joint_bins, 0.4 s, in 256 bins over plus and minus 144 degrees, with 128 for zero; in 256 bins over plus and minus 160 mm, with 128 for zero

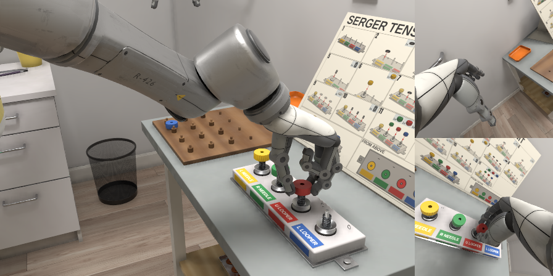R joints 110 86 -127 119 57 -38 75, 641 -390 886, 0 0 -100, 100 -4 0, 20, tips 16 34 134, 26 70 135, 7 69 135, -11 47 60. L joints 62 77 -23 123 79 -98 55, 584 338 1087, 0 0 -100, -100 0 0, 104, tips 9 10 133, 25 -112 135, 6 -113 135, -11 -113 131. Torso joints 571. Base. Camera 381 -900 1222, 20 89 -41, 97 -24 -4

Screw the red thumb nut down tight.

126 118 134 127 137 99 166 12 128 128 128 128 128 128 128 128 128 128 128 128 128 128 128 128 128 128 128 255 128 128 128 128 128 128 128 128 128 128 128 128 128 128 128 128
